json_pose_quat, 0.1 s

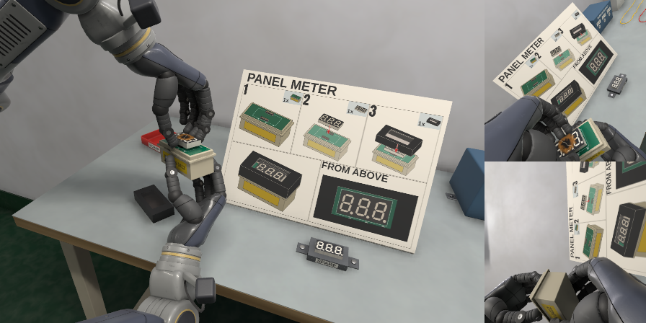R 497 163 189, 5 67 74, 100 -3 -3, 36, tips 15 22 124, 21 72 125, 4 72 125, -13 72 122, -28 68 109. L 499 165 228, -5 -13 -99, -100 4 5, 27, tips 15 -25 124, 21 -68 125, 4 -67 125, -13 -67 122, -28 -70 109. Base. Camera 265 -189 442, 61 60 -52, 73 -69 6
{"right": {"position": [0.497, 0.163, 0.189], "rotation": [0.653, -0.271, -0.240, -0.665], "gripper": 0.036, "thumb": [0.015, 0.022, 0.124], "index": [0.021, 0.072, 0.125], "middle": [0.004, 0.072, 0.125], "ring": [-0.013, 0.072, 0.122], "little": [-0.028, 0.068, 0.109]}, "left": {"position": [0.499, 0.165, 0.228], "rotation": [0.065, 0.694, -0.717, 0.030], "gripper": 0.027, "thumb": [0.015, -0.025, 0.124], "index": [0.021, -0.068, 0.125], "middle": [0.004, -0.067, 0.125], "ring": [-0.013, -0.067, 0.122], "little": [-0.028, -0.070, 0.109]}, "base": [0.000, 0.000, 0.000]}

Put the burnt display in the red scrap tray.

{"right": {"gripper": 0.021, "thumb": [0.019, 0.064, 0.106], "index": [0.020, 0.047, 0.117], "middle": [0.004, 0.058, 0.121], "ring": [-0.012, 0.066, 0.120]}, "left": {"position": [0.499, 0.165, 0.227], "gripper": 0.021, "thumb": [0.015, -0.028, 0.124], "index": [0.021, -0.065, 0.125], "middle": [0.004, -0.062, 0.125], "ring": [-0.013, -0.062, 0.122], "little": [-0.028, -0.065, 0.109]}}
